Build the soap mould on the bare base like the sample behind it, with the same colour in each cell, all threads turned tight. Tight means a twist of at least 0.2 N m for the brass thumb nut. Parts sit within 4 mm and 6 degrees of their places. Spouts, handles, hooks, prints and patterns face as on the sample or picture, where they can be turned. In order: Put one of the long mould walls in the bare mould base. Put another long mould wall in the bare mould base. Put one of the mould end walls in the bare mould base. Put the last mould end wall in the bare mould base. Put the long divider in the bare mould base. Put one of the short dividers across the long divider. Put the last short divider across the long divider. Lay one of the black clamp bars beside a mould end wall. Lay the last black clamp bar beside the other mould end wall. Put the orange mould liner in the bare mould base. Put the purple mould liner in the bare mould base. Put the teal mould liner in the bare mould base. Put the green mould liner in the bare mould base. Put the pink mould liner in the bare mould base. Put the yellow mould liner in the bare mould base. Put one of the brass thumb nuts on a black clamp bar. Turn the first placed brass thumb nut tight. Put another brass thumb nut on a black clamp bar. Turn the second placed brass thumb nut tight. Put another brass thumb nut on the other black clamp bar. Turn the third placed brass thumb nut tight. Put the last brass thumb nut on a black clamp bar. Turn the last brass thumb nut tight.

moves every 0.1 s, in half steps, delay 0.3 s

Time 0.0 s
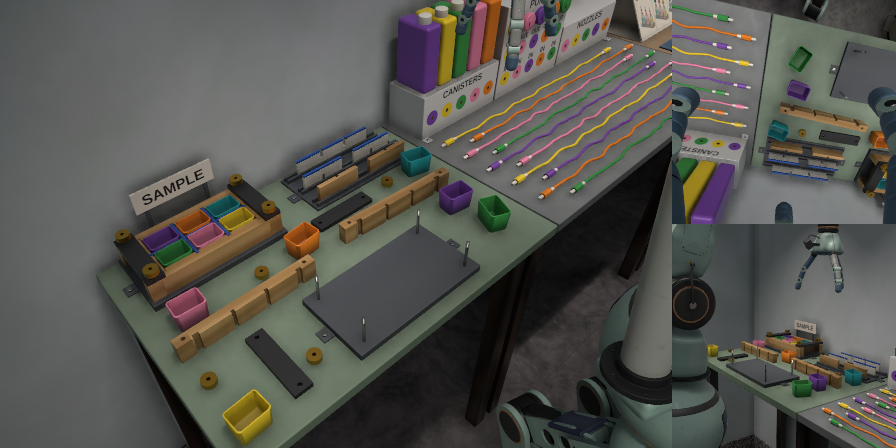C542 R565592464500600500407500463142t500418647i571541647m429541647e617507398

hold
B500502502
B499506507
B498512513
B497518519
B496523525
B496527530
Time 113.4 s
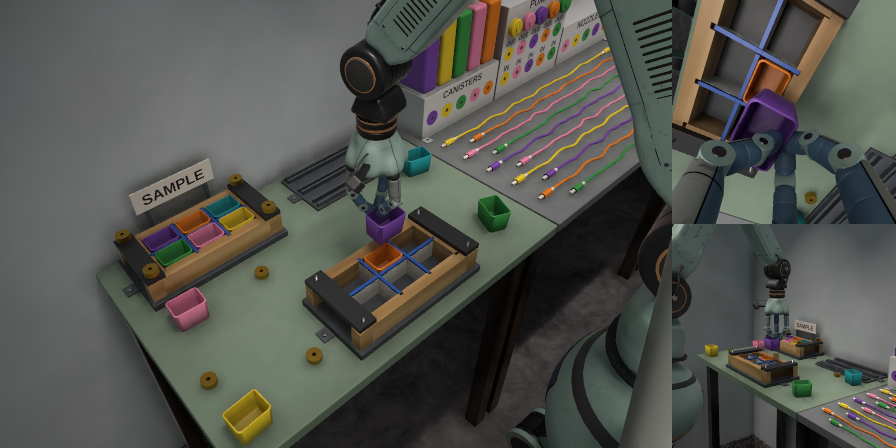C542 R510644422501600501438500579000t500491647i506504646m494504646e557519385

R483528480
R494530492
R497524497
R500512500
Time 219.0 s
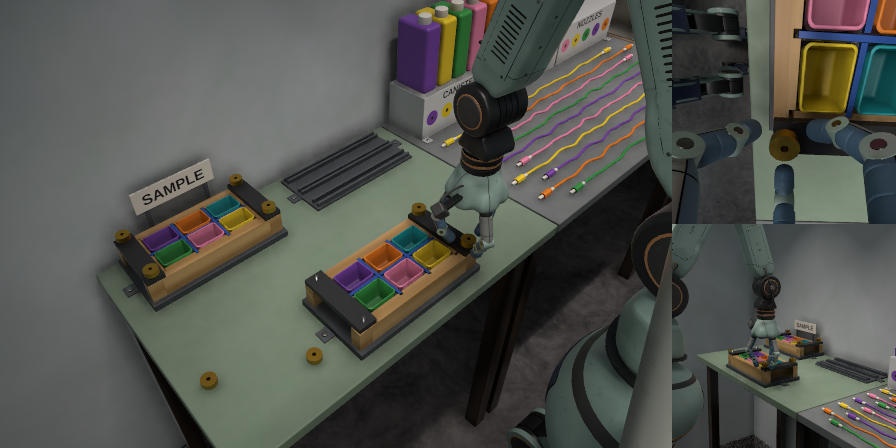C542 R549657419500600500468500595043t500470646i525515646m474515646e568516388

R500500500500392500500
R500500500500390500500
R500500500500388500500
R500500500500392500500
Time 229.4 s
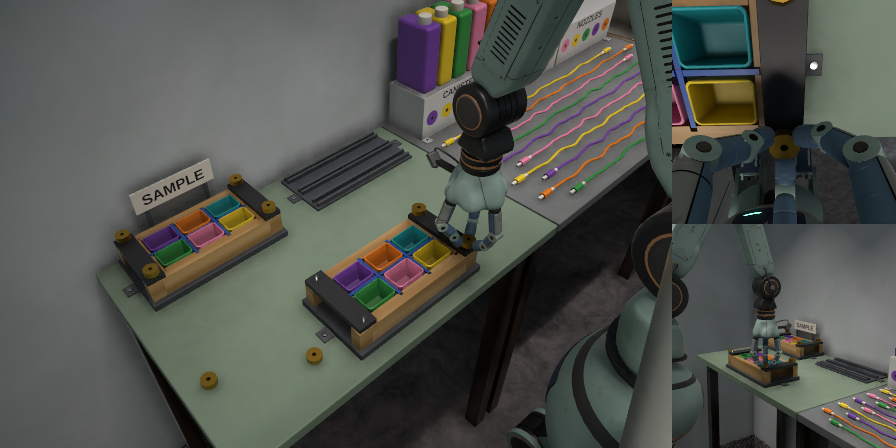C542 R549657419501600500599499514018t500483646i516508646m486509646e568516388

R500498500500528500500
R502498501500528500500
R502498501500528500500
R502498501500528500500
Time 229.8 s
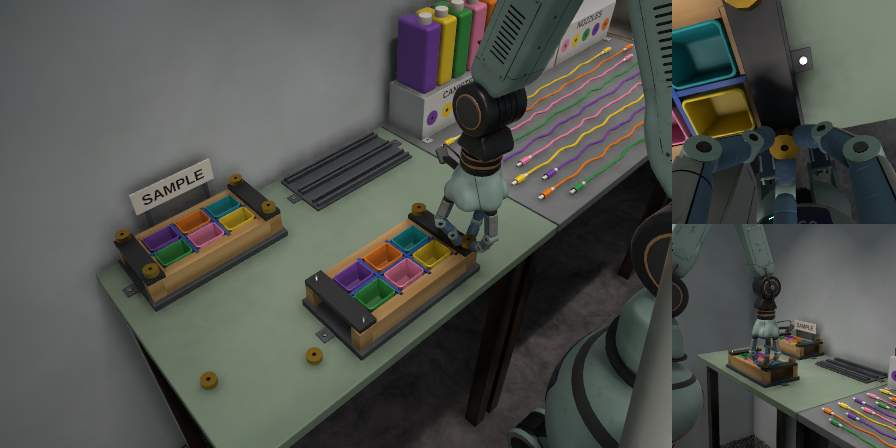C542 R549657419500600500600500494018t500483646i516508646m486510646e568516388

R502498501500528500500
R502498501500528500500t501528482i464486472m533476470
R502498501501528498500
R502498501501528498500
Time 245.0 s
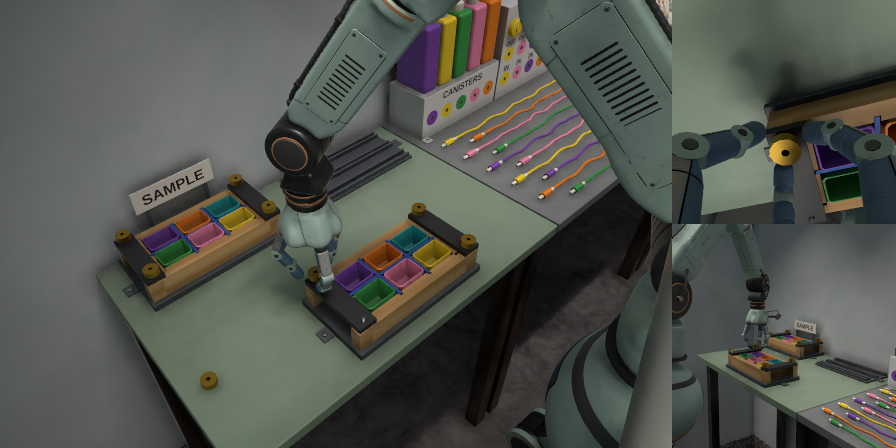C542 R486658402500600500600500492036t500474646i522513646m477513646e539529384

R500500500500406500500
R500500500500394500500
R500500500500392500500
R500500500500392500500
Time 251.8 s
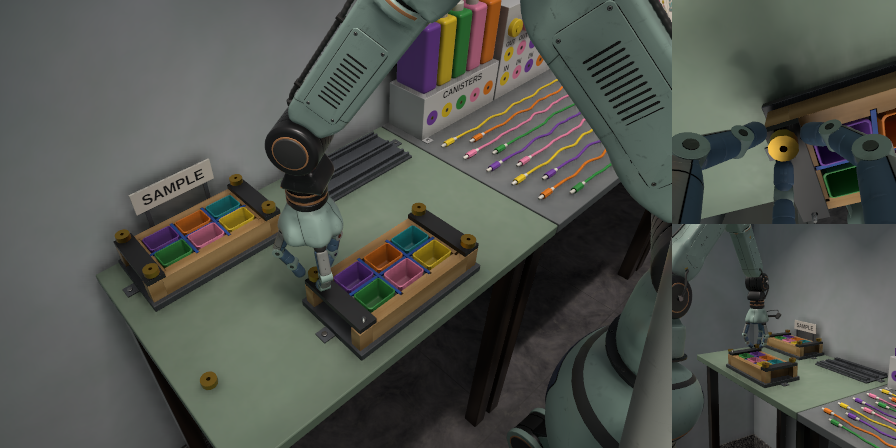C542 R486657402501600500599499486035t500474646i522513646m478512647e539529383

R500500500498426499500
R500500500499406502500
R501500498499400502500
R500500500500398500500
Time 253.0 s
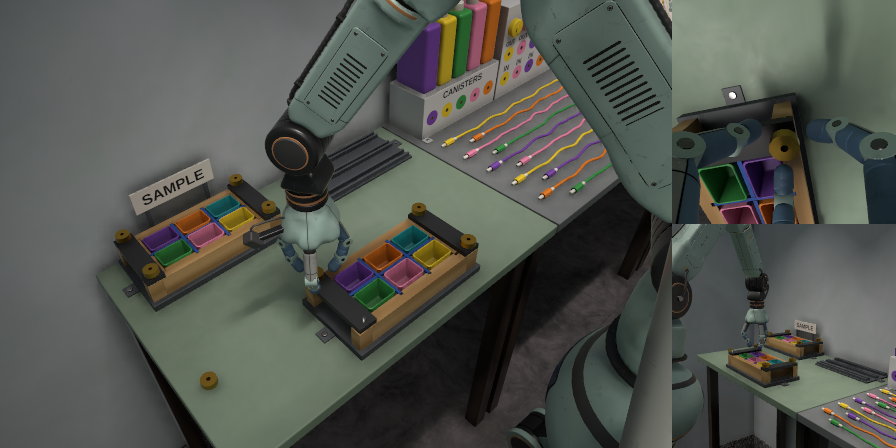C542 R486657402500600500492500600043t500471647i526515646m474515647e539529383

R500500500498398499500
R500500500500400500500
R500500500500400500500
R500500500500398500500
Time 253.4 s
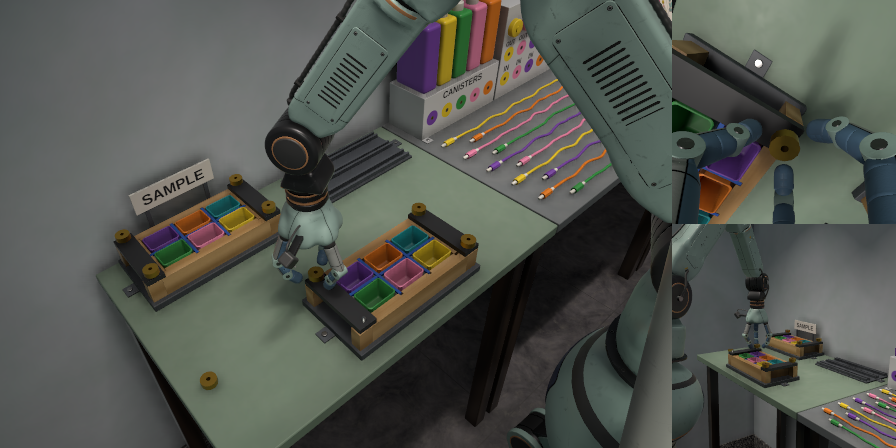C542 R486657402501600500424501565043t500471647i526515646m474515647e539529383

R500500500500398500500
R500500500500398500500
R500500500500400500500
R500500500500398500500
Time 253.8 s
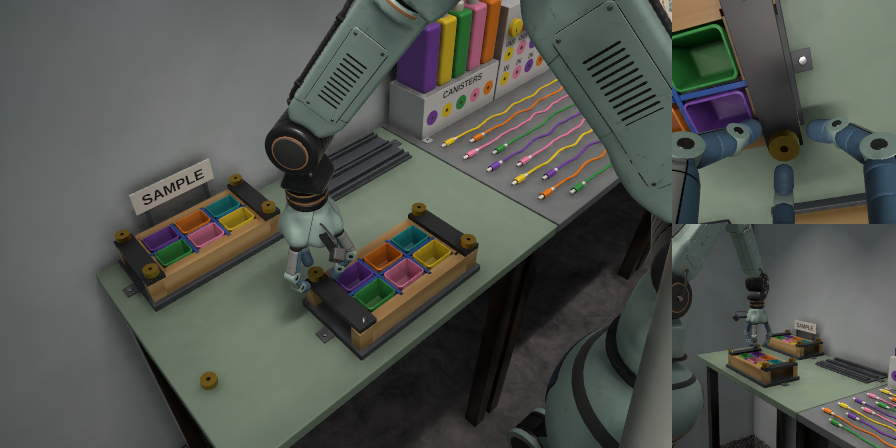C542 R486657402501600500400501494043t500471647i526515646m474515647e539529383

R500500500500398500500
R500500500500396500500
R500500500500398500500
R500500500500398500500t500505500i497498500m504498500
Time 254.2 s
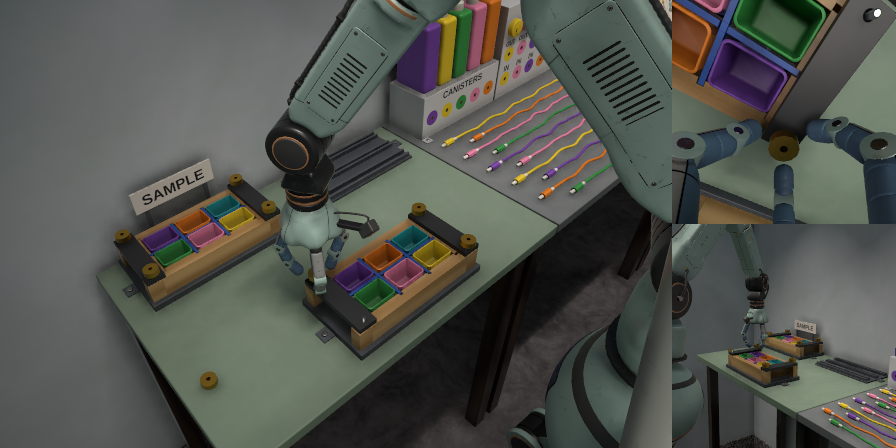C542 R486657402500600500432500427043t500471647i526515646m474515647e539529383

R500500500500398500500
R500500500500396500500t500505500i497498500m504498500
R500500500500398500500t500505500i496498500m504498500
R500500500500404500500t500505500i497498500m504498500
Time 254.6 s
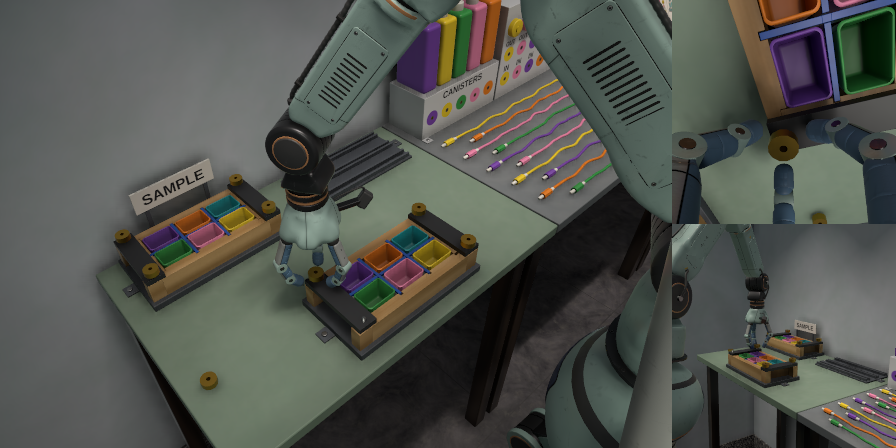C542 R486657402500600500503500400039t500473647i524514646m476514647e539529383

R500500500500412500500t500505500i496498500m504497500
R500500500500434500500t500505500i496498500m504497500
R500500500500468500500t500499500i496498500m504497500
R500500500500496500500t500499500i496498500m505498500
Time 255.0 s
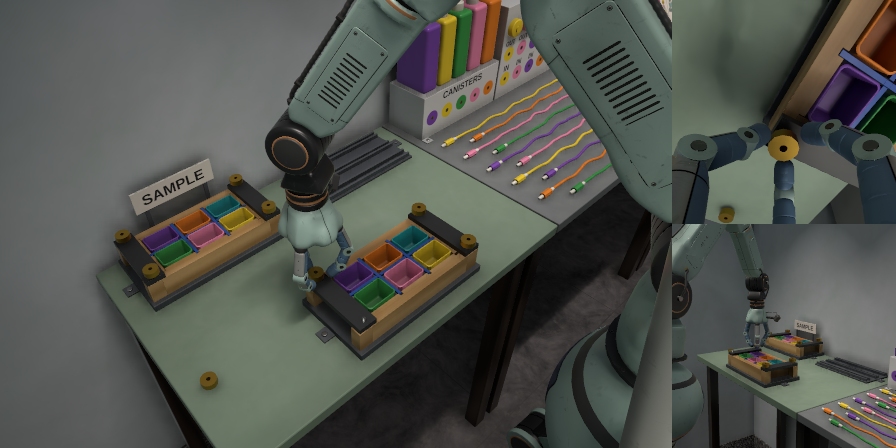C542 R486657402501600500570500429029t500479647i520512646m480511647e539529383

R500500500500510500500i496497500m501500499
R500500500500526500500t500504498i497498498m505497497
R500500500500546500500t500514493i485491491m517490490
R500500500500568500500t500520490i477487485m525486485
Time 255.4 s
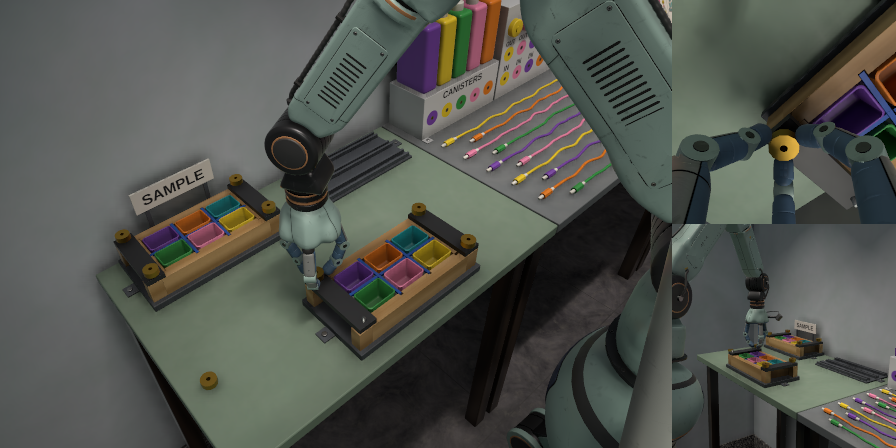C542 R486657402501600500583499444023t500479647i517510647m483509647e539529383

R500500500500588500500t500522488i474486482m527484481
R500498500500602500500t500522488i472486481m528483480
R500498500500608500500t500525485i469484477m530481476
R500498500500608500500t500527483i466483473m533479472
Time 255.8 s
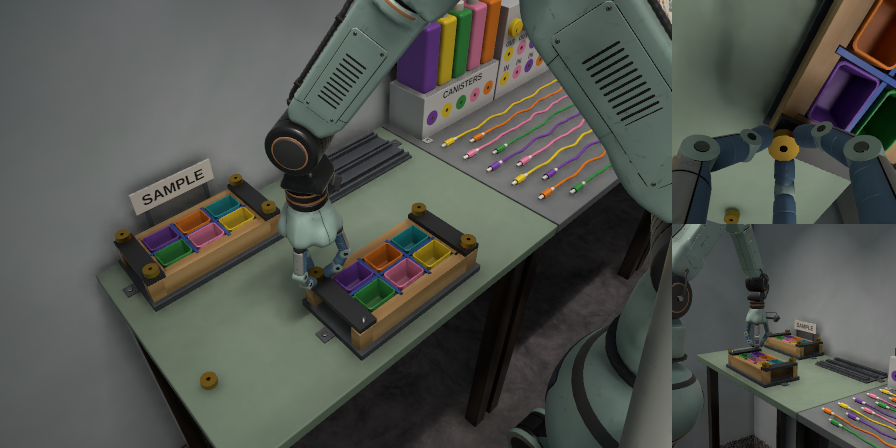C542 R486657402501600500554499416019t500482646i516508646m486509646e539529383

R500498500500608500500t500529482i465482471m534479470
R500498500501608498500i465482472
R500498500501606498500
R500498500500606500500
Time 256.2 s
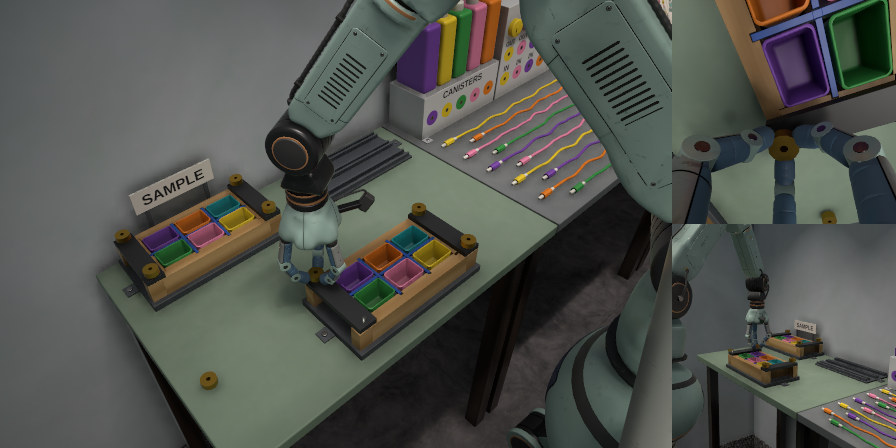C542 R486657402500600500475500403018t500483645i515508645m486509646e539529383

R500498500500610500500
R500498500500610500500
R500498500500608500500
R500498500500606500500
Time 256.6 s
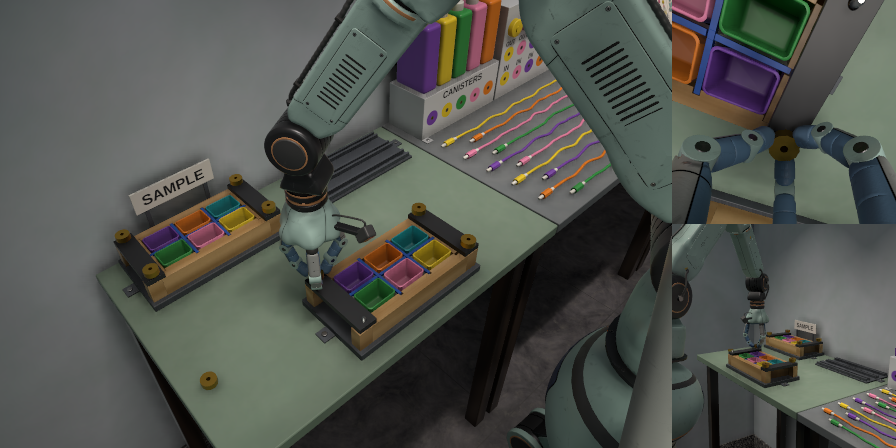C542 R486657402501600500412501452018t500483645i515508645m486509646e539529383

R500498500500608500500
R500498500500608500500
R500498500500608500500
R500498500500608500500
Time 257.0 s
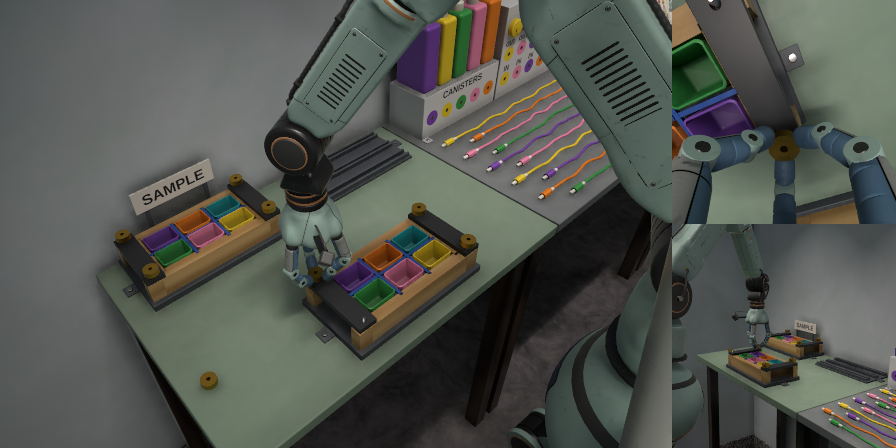C542 R486657402501600500405501531018t500483645i515508645m486509646e539529383

R500496500502610501500
R500496500500608500500
R500498500500608500500
R500498500500608500500
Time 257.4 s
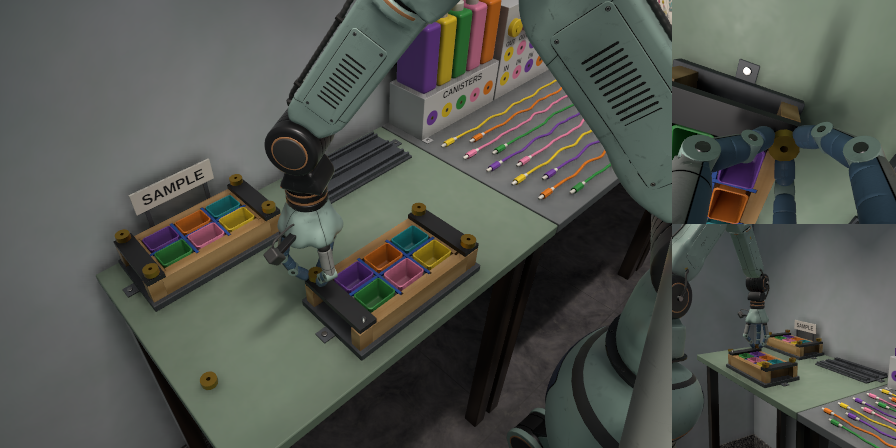C542 R486657402501600500458501591018t500483645i515508645m486509646e539529383

R500496500500606500500
R500496500500608500500
R500498500500608500500
R500496500500606500500
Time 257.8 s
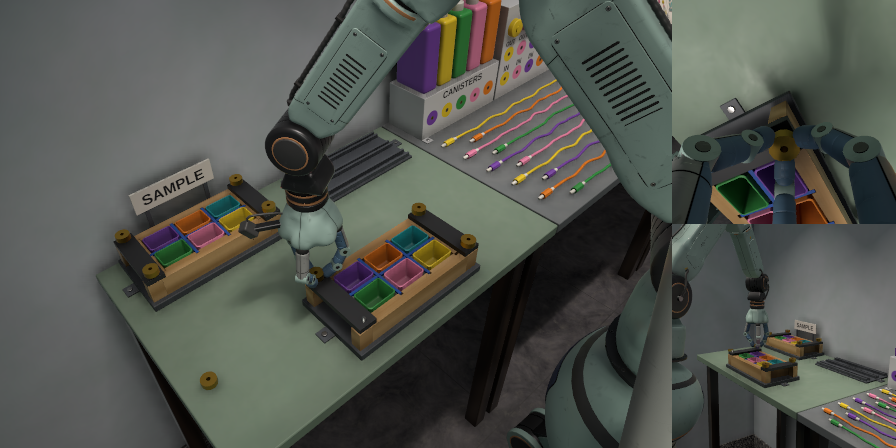C542 R486657402500600500539500592018t500483645i515508645m486509646e539529383

R500496500501606498500
R500498500501596498500t500516492i479489487m522487486
R500496500502572501500t500502499i498499499m502499499
R500496500502544501500t500498500i501501500m499501500
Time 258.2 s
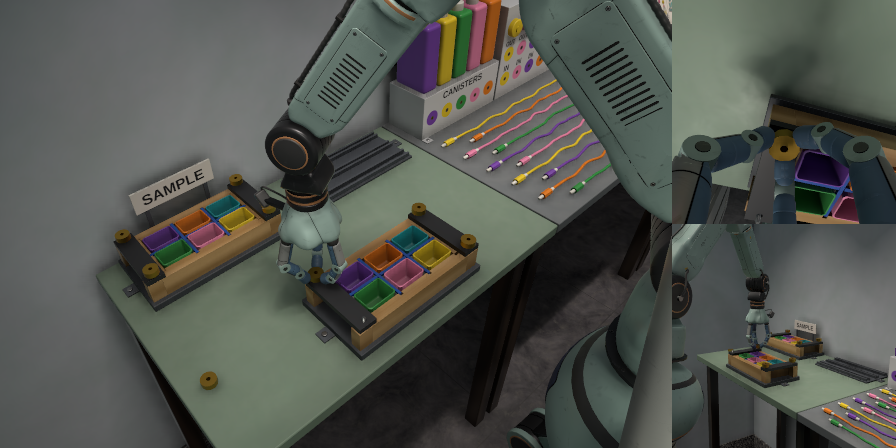C542 R486657402501600499594500535018t500483645i515508645m486509646e539529383

R500498500500520500500t500496500i503502500m497501500
Rt500494500i505503500m494502500
Rt500493500i505504500m493502500
Rt500496501m495502500
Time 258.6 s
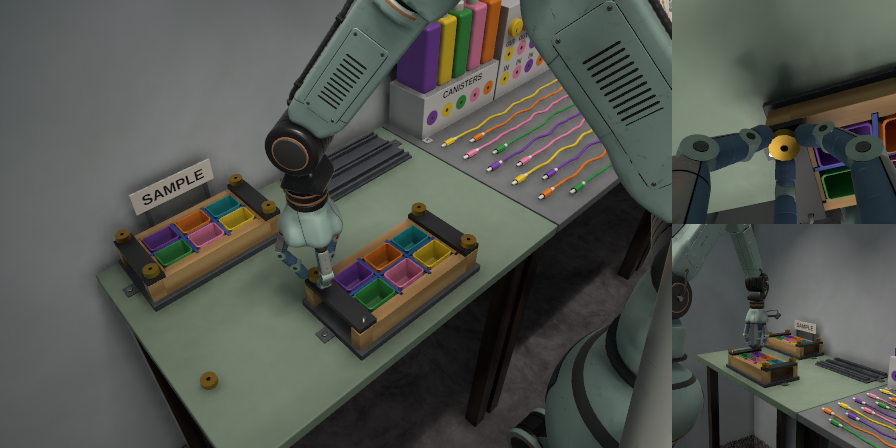C542 R486657402500600500599500489023t500480646i517509646m484511647e539529383

R501500498500492500500t500495500i505503500m495503500
R501502498500478500500t500496500
R500502500500456500500t500497500
R500500500500426500500
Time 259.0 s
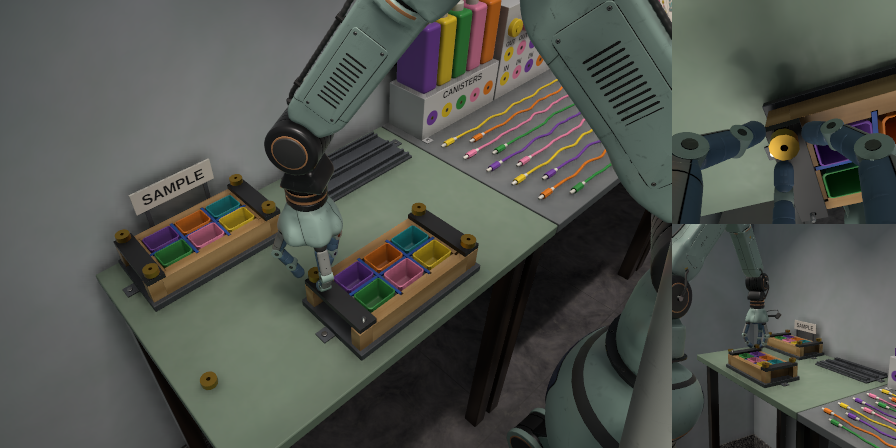C542 R486657402501600500599499489036t500474646i522513646m477513646e539529383

R500500500500406500500
R500500500500396500500
R500500500500390500500
R500500500500392500500
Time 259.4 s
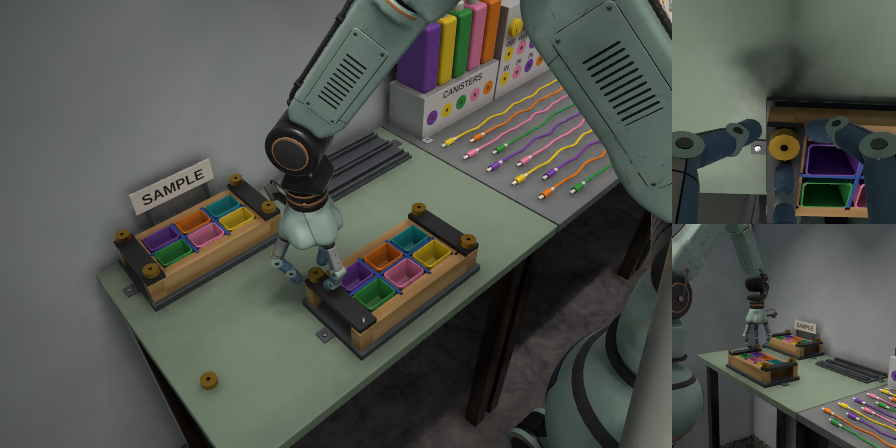C542 R486657402500600500595500531043t500470646i526515646m475515646e539529383

R500500500500390500500
R500500500498390499500
R500500500498392499500
R500500500500390500500
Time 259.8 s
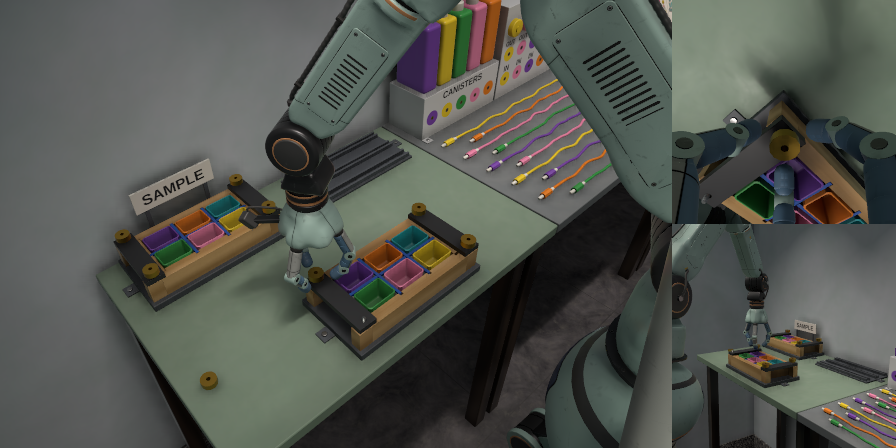C542 R486657402500600500541500591043t500470646i526515646m474515646e539529383

R502500501500390500500
R500500500500390500500
R500500500500390500500
R500500500500390500500
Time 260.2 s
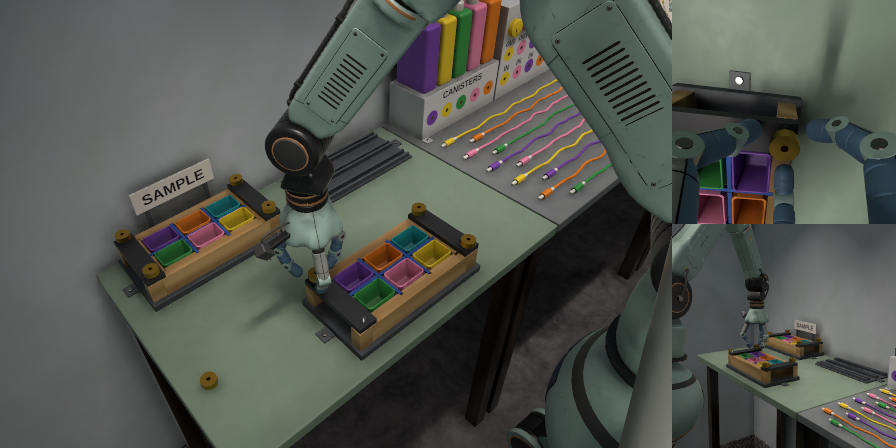C542 R486657402500600500460500592043t500470646i526515646m474515646e539529383

R500500500500392500500
R500500500500392500500
R500500500500390500500
R500500500500390500500
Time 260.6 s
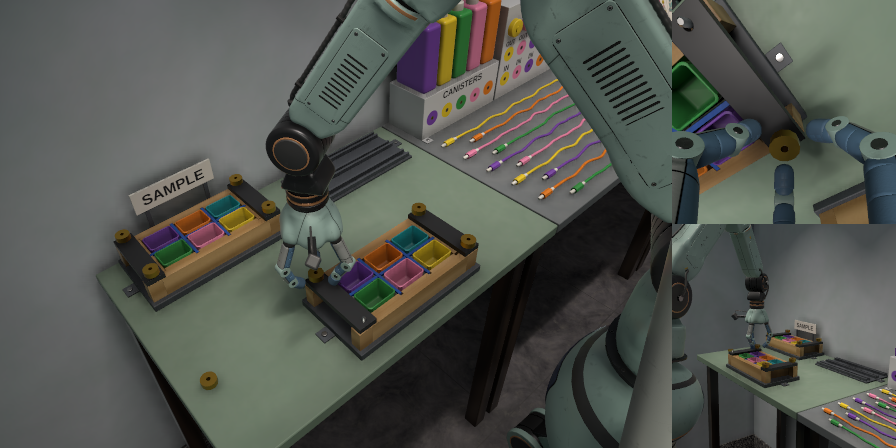C542 R486657402500600500406500533043t500470646i526515646m474515646e539529383

R500500500500390500500
R500500500501390498500
R500500500501392498500
R500500500500388500500
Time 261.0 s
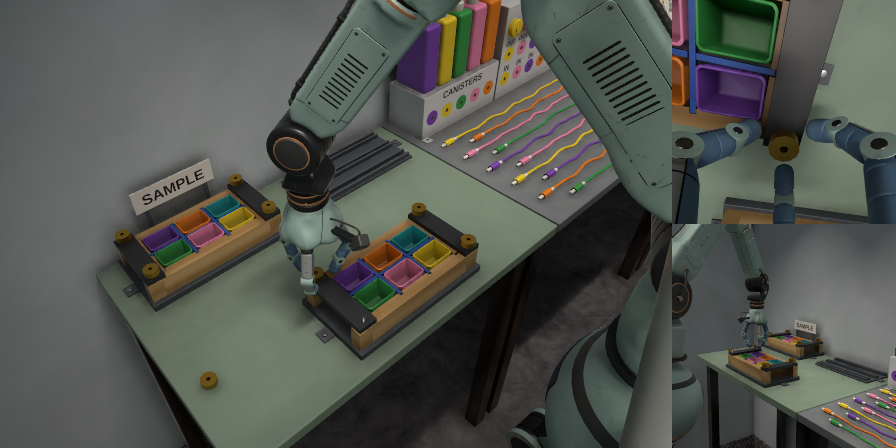C542 R486657402500600500412500452043t500470646i526515646m474515646e539529383

R500500500500388500500t500504500i497498500m504498500
R500500500500392500500
R500500500500390500500t500504500i497498500m504498500
R500500500500390500500t500504500i497498500m504497500
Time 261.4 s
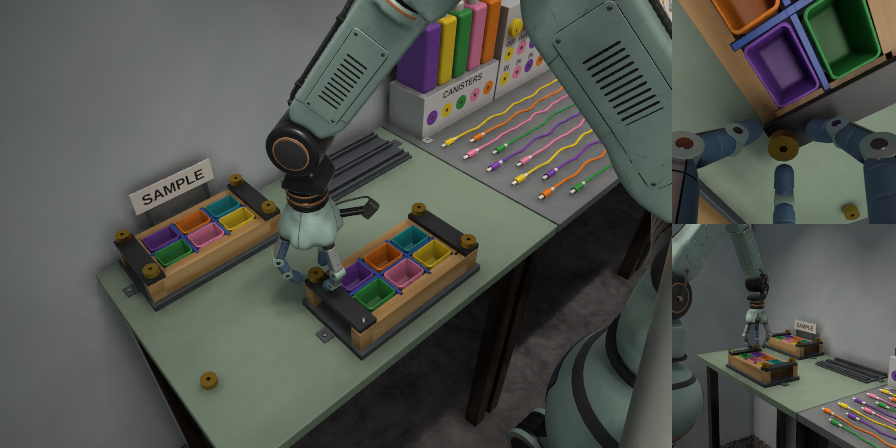C542 R486657402500600500476500403043t500470646i526515646m475515646e539529383

R500500500500394500500t500504500i497498500m504497500
R500500500500408500500t500504500i497498500m504497500
R500500500500434500500t500504500i497498500m504498500
R500500500500468500500t500504500i497498500m504498500
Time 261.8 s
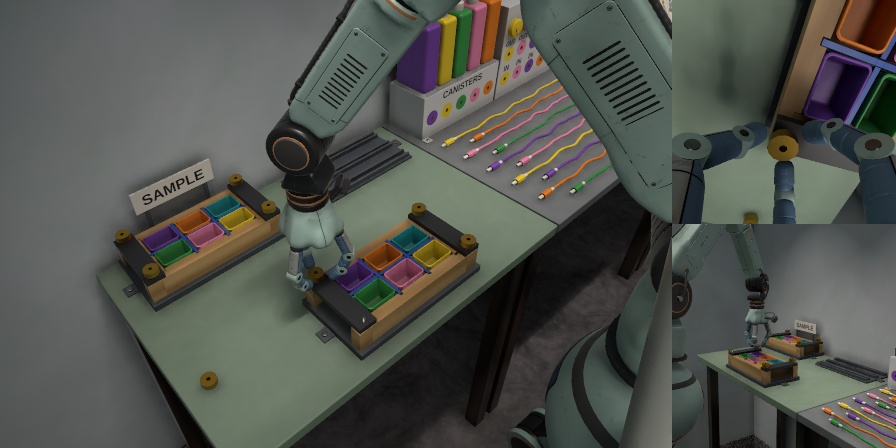C542 R486657402500600500556500417032t500476646i522512646m480512647e539529383

R500500500500496500500t500504500i497498500m504498500
R500500500500512500500t500499500i496498501m501500500
R500500500500526500500
R500500500500546500500t500505498i495498498m507496497
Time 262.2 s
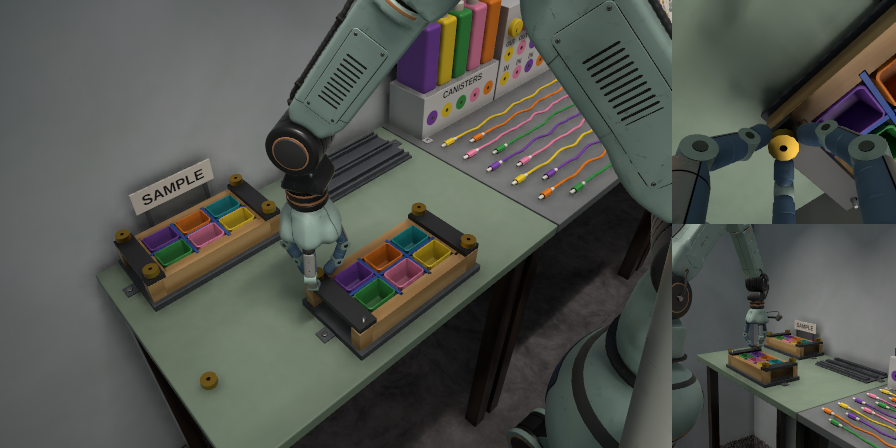C542 R486657402500600500584500445024t500480647i518510646m483510647e539529383

R500500500500568500500t500516493i483491489m519488489
R500500500500588500500t500521490i476488484m525484483
R500500500500602500500t500523488i474486482m527483480
R500500500500610500500t500523487i473486481m529482479
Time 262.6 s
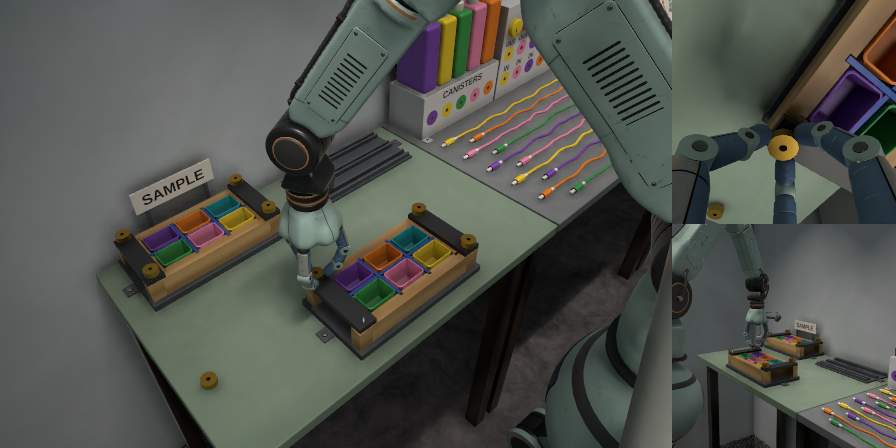C542 R486657402500600500566500425022t500480646i517508647m485510647e539529383

R500498500500610500500t500526485i470484477m531480475
R500498500500608500500t500528483i467482474m534479472
R500498500500608500500t500529482i466481472m535478469
R500498500500608500500
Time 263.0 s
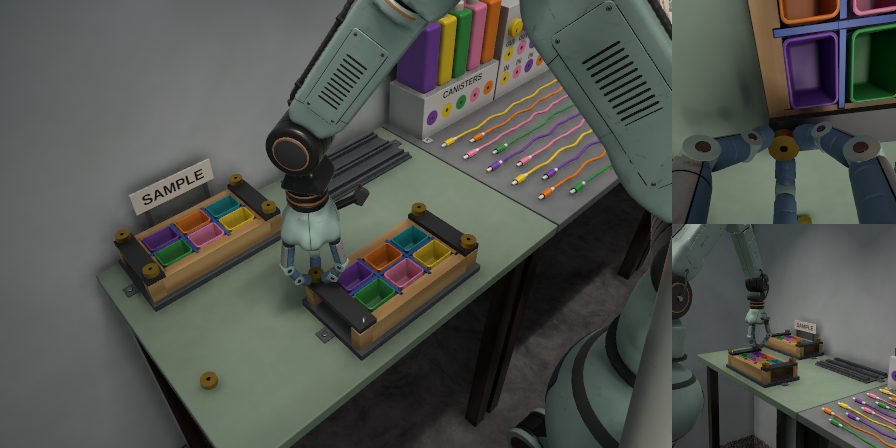C542 R486657402500600500495500400019t500482646i516508646m486510646e539529383

R501498498500610500500i466482472
R501498498500608500500
R500498500498608499500
R500498500500608500500
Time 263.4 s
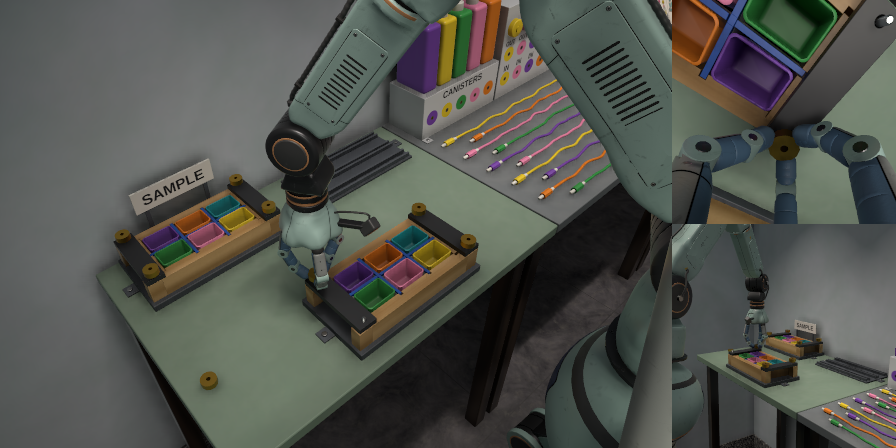C542 R486657402500600500424500435018t500483646i516508646m486510646e539529383

R501498498500610500500
R501498498500610500500
R500498500500608500500
R500498500500608500500
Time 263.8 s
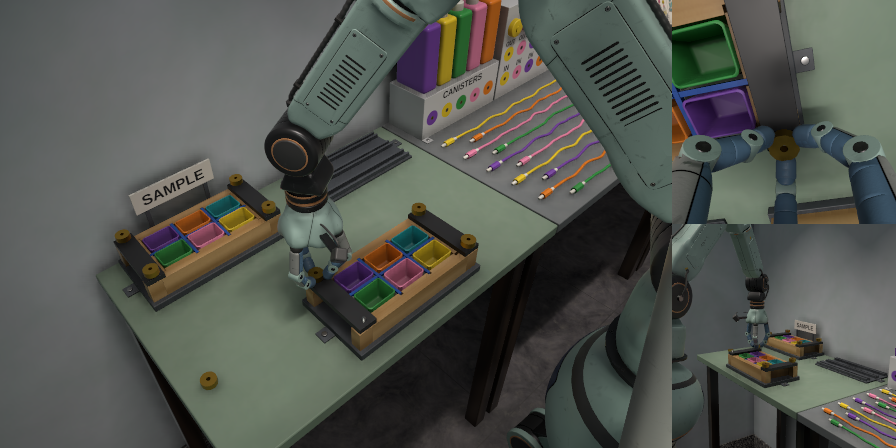C542 R486657402501600500401501512018t500483646i516508646m486510646e539529383

R500498500500610500500
R500498500502608501500
R500498500502608501500
R500498500499606502500
